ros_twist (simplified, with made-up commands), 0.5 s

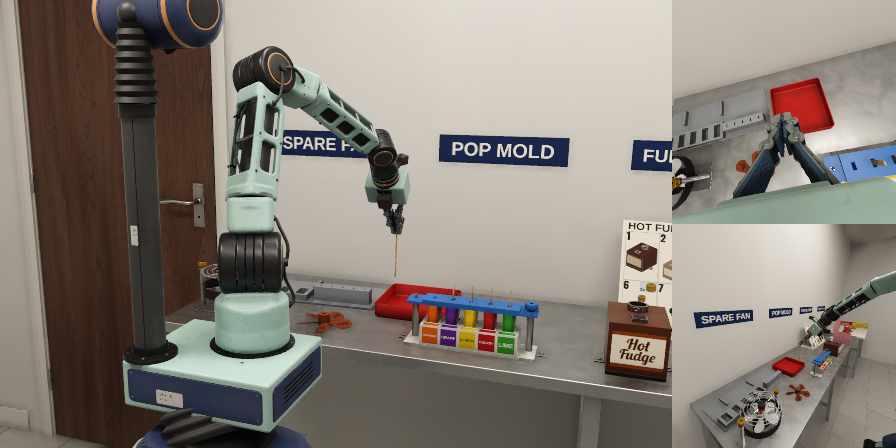R 659 -85 258, 65 3 -76, 4 -100 0, 1. Base. Camera -976 -534 615, 92 34 -20, 35 -94 0

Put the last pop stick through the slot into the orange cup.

twist: {linear: {x: -0.113, y: -0.189, z: 0.025}, angular: {x: 0.00, y: -0.02, z: -0.04}}
gripper: {position: 0.000}
cmd_vel: {linear: {x: 0.000, y: 0.000}, angular: {z: 0.000}}
